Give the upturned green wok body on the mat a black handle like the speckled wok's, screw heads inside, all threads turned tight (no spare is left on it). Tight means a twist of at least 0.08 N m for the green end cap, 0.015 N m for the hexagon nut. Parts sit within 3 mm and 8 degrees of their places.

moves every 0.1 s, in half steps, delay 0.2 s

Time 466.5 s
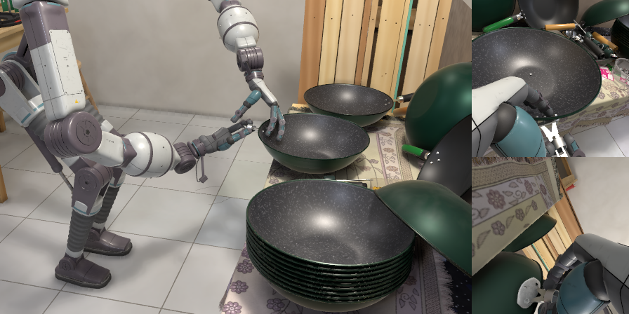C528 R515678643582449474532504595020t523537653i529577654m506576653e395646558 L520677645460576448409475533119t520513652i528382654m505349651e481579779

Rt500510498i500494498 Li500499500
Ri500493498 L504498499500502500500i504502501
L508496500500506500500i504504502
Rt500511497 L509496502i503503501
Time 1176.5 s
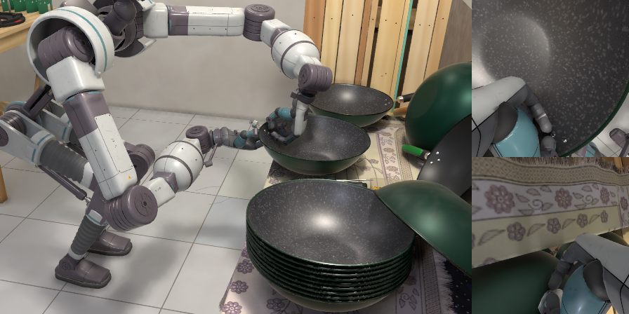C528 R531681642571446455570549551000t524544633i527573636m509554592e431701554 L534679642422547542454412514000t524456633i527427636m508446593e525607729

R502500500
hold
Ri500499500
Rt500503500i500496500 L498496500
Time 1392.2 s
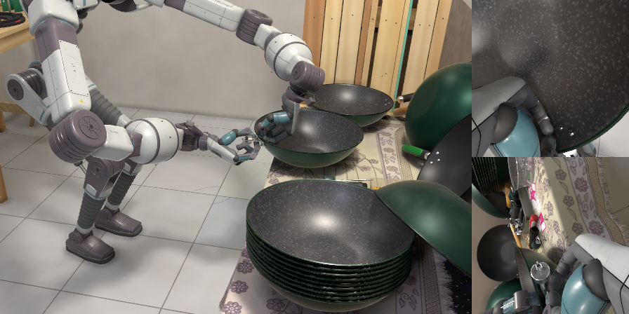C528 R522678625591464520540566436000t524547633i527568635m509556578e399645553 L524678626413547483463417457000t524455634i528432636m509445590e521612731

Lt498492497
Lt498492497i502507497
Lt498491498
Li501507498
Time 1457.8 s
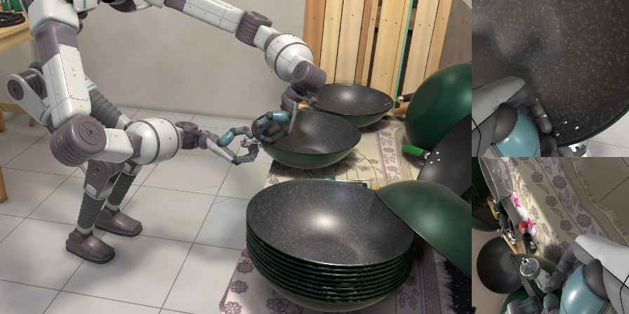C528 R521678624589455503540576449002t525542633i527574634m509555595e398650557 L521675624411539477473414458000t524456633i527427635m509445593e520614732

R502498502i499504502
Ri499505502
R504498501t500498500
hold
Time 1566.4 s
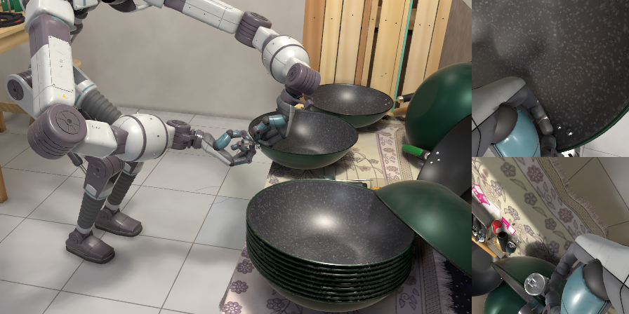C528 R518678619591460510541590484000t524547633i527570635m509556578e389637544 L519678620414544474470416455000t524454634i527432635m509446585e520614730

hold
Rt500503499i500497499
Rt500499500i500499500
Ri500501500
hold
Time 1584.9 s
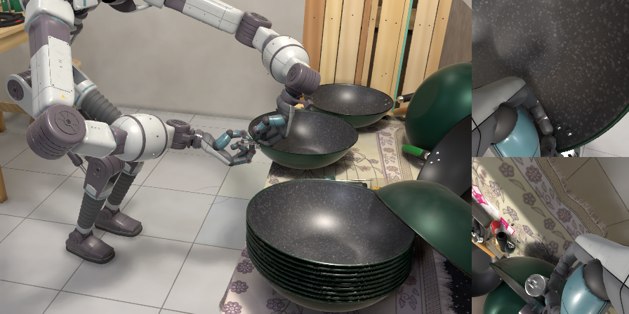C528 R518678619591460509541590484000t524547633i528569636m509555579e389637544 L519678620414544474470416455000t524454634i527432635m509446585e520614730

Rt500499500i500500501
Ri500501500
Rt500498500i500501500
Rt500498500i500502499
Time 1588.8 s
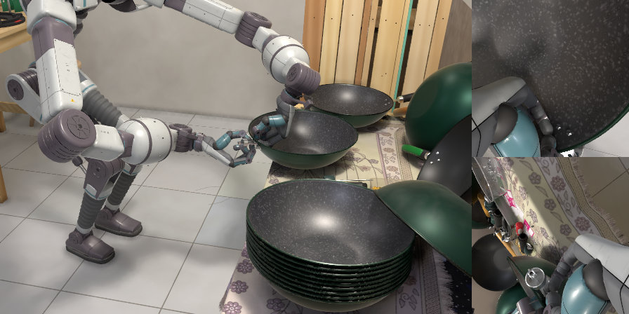C528 R518678619590457509543583464000t523547633i527569636m509554583e392641547 L519678620414544474470416455000t524454634i527432635m509446585e520614730

R498498498520488506500
Ri501494497m500501498
hold
hold
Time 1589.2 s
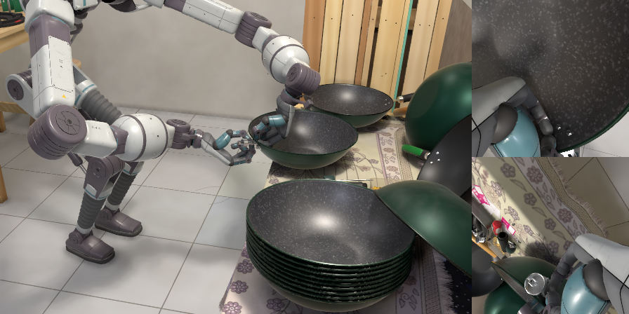C528 R518678619591460510541590484000t524547633i527569636m509554580e389637544 L519678620414544474470416455000t524454634i527432635m509446585e520614730

Rt501503499i501497499
Rt500499500i500499500m500499501
Ri500501500
hold
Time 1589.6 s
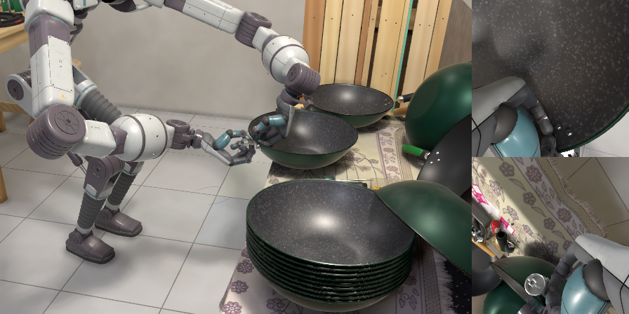C528 R518678619591460510541590484000t524547633i527570636m509555579e389637544 L519678620414544474470416455000t524454634i527432635m509446585e520614730

Rt500498500i500502499
Rt500498500i500502500
Rt500498500i499503500m500500504
Rt500498500m500500507
R500502500493504497500i500501500m500500508
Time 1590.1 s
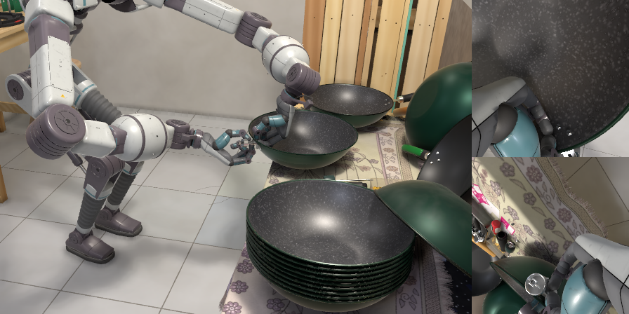C528 R518677619591460510541590484000t524545633i527573636m509554582e389637544 L519678620414544474470416455000t525454634i527432635m509446585e520614730

R500502500478510494500m500500508
R500502500470516492500m500500506e522520520
R500502500467518488500
R500502500467516488500
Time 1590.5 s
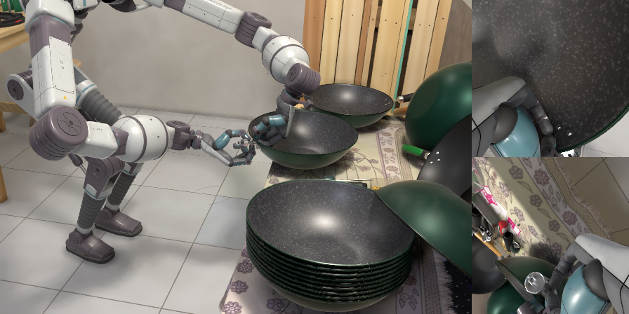C528 R518678619590459509542585469000t524544633i527573636m509554591e391640546 L519678620414544474470416455000t525454634i527432635m509446585e520614730

R500502500467516488500m500501501
R502500500467518488500
R502500502467518488500
R502500500467518488500
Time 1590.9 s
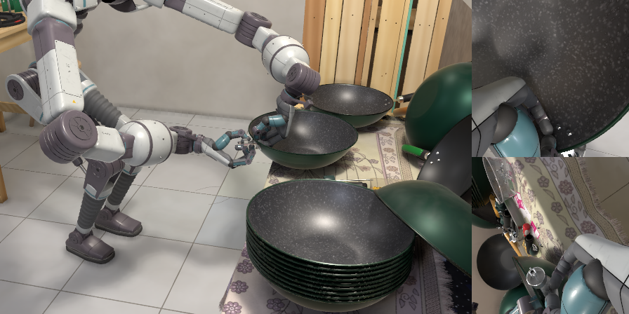C528 R518678619588453510543568441000t524544633i527573636m509554593e395645552 L519678620414544474470416455000t525454634i527432635m509446585e520614730

R504500499467516488500e524518528
R502500500474514491500
hold
hold
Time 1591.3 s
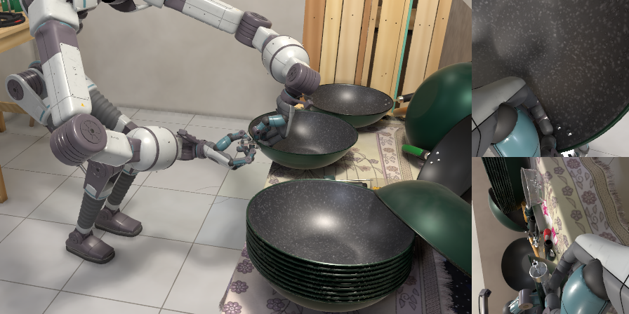C528 R518678619586450511540552424000t524544633i527573636m509555593e399649557 L519678620414544474470416455000t525454634i527432635m509446585e520614730

hold
hold
Rt500503500i500496500
Rt500505500i500495500
Ri501495500
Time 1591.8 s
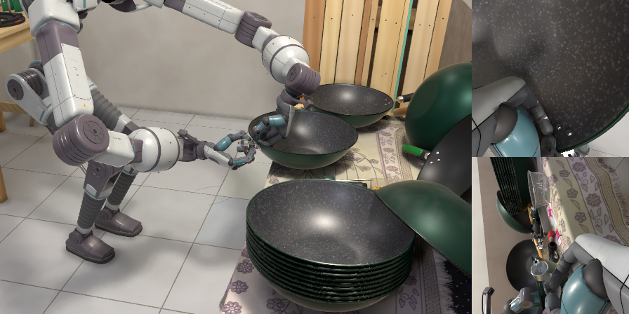C528 R518678619586450511540551424000t524544633i527573636m509555593e399650558 L519678620414544474470416455000t525454634i527432635m509446585e520614730

Rt500504500i500500499
Rt501500500i500500499
R500500500502498502500t501501499i501496498
R500500500513492505500t501502498i501493497m500500496
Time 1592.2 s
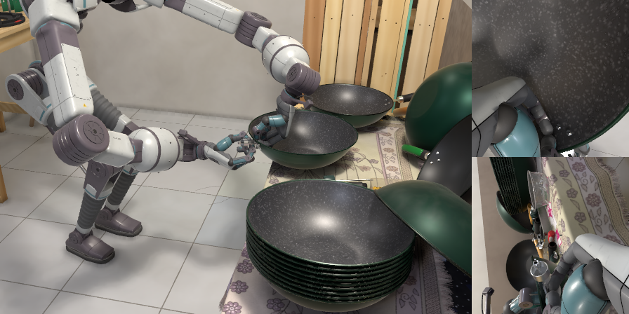C528 R518678619586450511540551424000t524548633i527571636m509555593e399650558 L519678620414544474470416455000t525454634i527432635m509446585e520614730

R500500500526486509500t501505497i502492496
R498498502533484510500m500500496
R498498502533484510500i501493497m500500496
R498498500533484512500m500500496
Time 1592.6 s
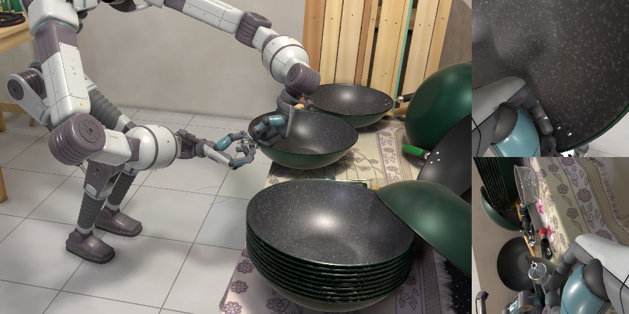C528 R518678619587452510543565437000t524547633i528570636m509555589e397647554 L519678620414544474470416455000t524454634i527432635m509446585e520614730

R498498500533484512500m500500496e485470468
R498498500533482512500m500500496
R498498502533482512500
R498498500533484512500m500500496
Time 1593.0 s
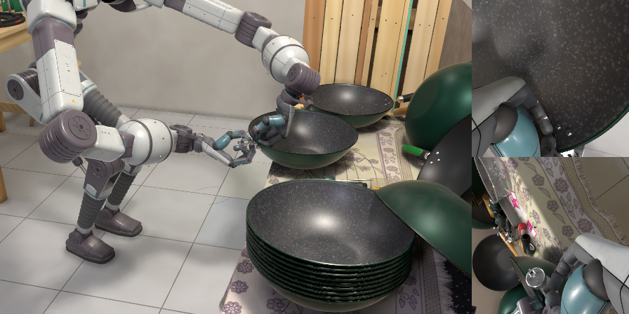C528 R518678619590457509543583464000t524547633i527569636m509555583e393642548 L519678620414544474470416455000t524454634i527432635m509446585e520614730

R498498500531484510500
R498498500520490506500
Rm500501498
hold
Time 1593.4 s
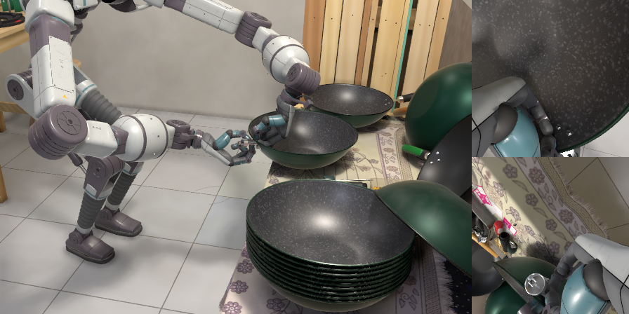C528 R518678619591460509541590484000t524547633i527570636m509555580e389637544 L519678620414544474470416455000t524454634i527432635m509446585e520614730

hold
Rt500503499i500497498
Rt500499500i500499500m500499501
Ri500501500
hold
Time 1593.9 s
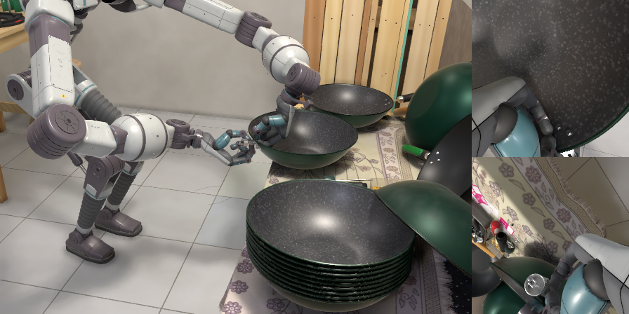C528 R518678619591461509541590484000t524548633i527570636m509556579e389637544 L519678620414544474470416455000t524454634i527432635m509446585e520614730

Rt500498500i500502500
Rt500498500
Rt500497500i499503500m500500502
Ri500502499m500499507
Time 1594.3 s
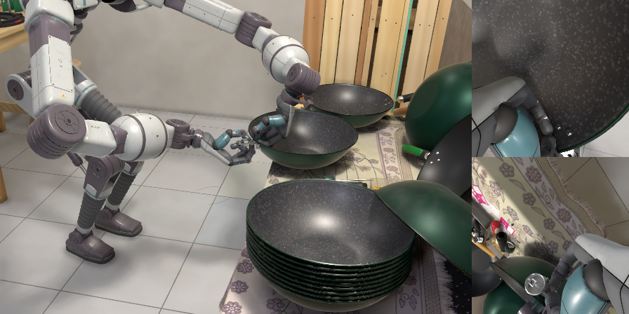C528 R518678619591461510541590484000t524545633i527572637m509555580e389637544 L519678620414544474470416455000t524454634i527432635m509446585e520614730

Rm500499509
Rm500499509
R500500500491502498500m499500506
R500502498478510494500m499501504
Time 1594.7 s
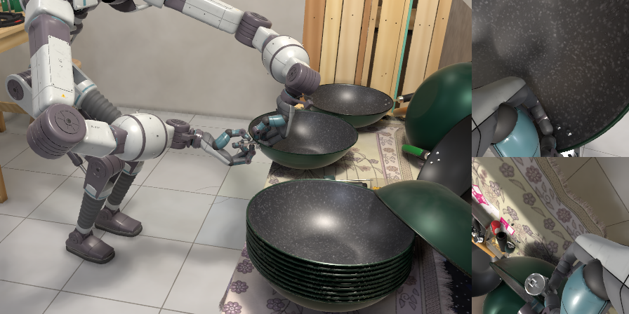C528 R518677619591460510541590483000t524544633i527573636m509553590e389637544 L519678620414544474470416455000t524454634i527432635m509446585e520614730

R500504498469516490500
R500502500467516488500
R500502500467516488500e524524526
R500500500467516488500
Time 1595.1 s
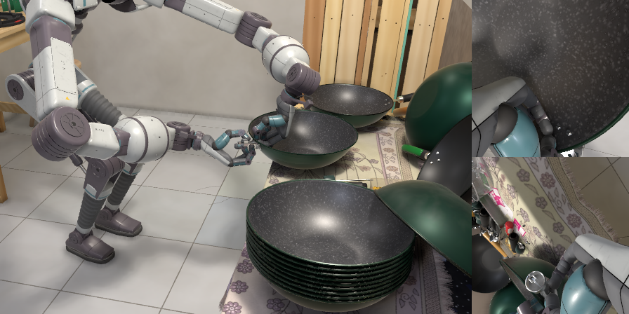C528 R518678619590457510543580459000t524543633i527574636m508554592e392641548 L519678620414544474470416455000t524454634i527432635m509446585e520614730

R502500500467518488500
R502500502467518488500
R502502502467518488500
R502502502467516488500
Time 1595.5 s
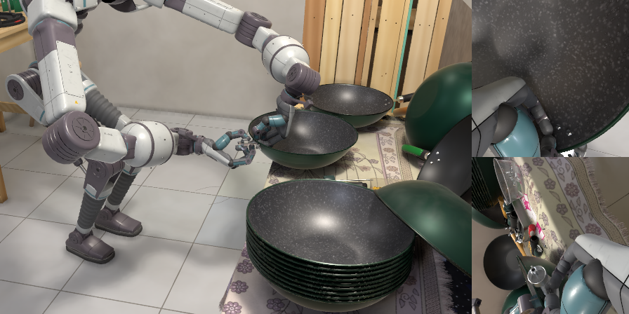C528 R518678619587452510542563435000t524543633i527574636m508554592e396646553 L519678620414544474470416455000t524454634i527432635m509446585e520614730

R502500500474514491500
hold
hold
hold
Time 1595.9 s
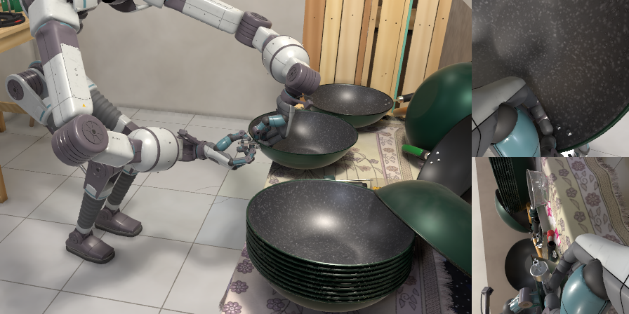C528 R518678619586450511540551424000t524543633i527574636m508554592e399650558 L519678620414544474470416455000t524454634i527432635m509446585e520614730

Rt500502500i500498500
Rt500505500i500495500
hold
Rt500504500i501495500
Rt500503500i500500499
Rt500501499i500497498
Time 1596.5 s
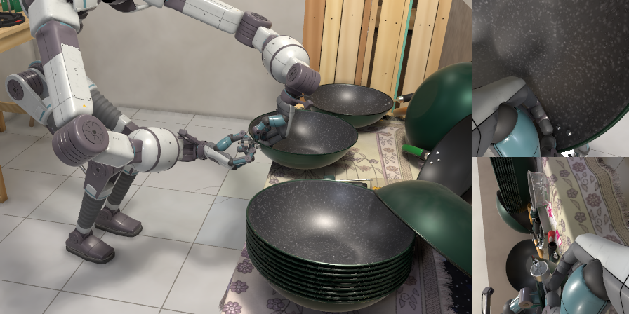C528 R518678619586450511540551424000t524547633i527571636m508554592e399650558 L519678620414544474470416455000t524454634i527432635m509446585e520614730

Rt501503497i501494496m500500497
Rt501505496i502492496m501500496
hold
Rt501506497m500500496
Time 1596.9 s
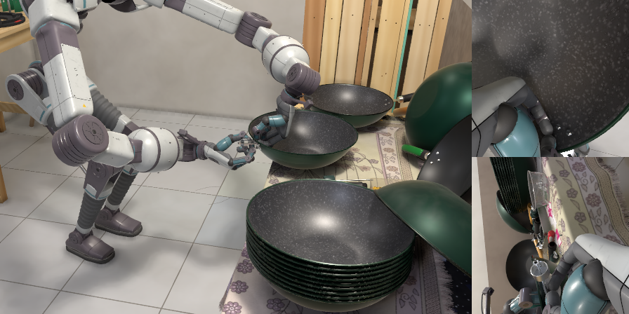C528 R518678619586450511540551424000t524547633i527570636m508555590e399650558 L519678620414544474470416455000t524454634i527432635m509446585e520614730

Ri501492496m500500496
Rm500500496
R500500500502498500500m500500496
R500500502513494504500
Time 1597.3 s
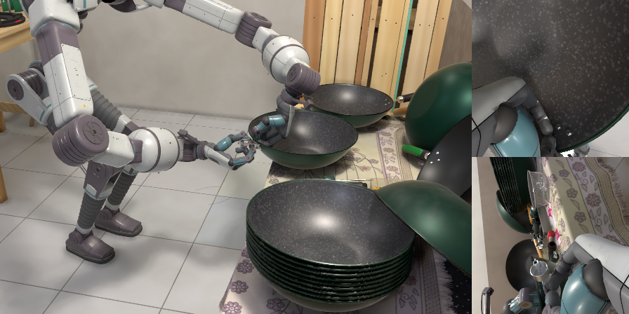C528 R518678619586450511540551424000t524547633i527570636m509555586e399650558 L519678620414544474470416455000t524454634i527432635m509446585e520614730

R498498502526488509500m500500496e489482478
R498498502533484512500
R498498500533482512500
R498498500533482512500m500501498
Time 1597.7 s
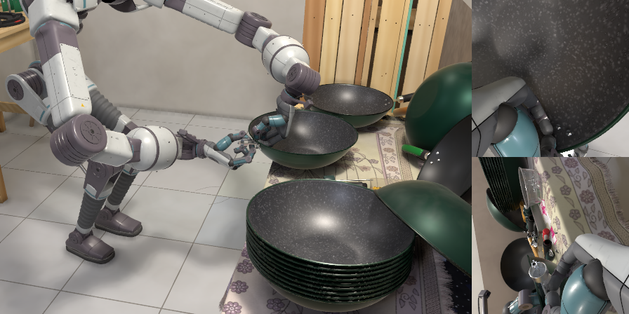C528 R518678619587452510542562434000t524547633i527570636m509555581e397647554 L519678620414544474470416455000t524454634i527432635m509446585e520614730

R498498500533484512500
R498498500533484512500
R498498500533484510500
R498498500533482510500e484468471
